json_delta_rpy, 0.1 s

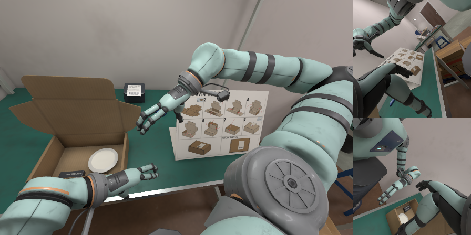R 324 -238 1049, 3 24 -97, 10 96 25, 81, tips 13 -26 93, 18 104 94, 3 105 95. L 285 -138 910, -6 -37 -93, 13 92 -38, 81, tips 13 9 104, 18 -86 105, 3 -89 105. Base. Head -46 35. Camera 153 -65 1314, 45 -58 -68, -70 -70 14

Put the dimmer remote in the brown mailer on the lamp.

{"base": {"forward": -14.9, "left": -25.8, "turn_left": 2.7}}
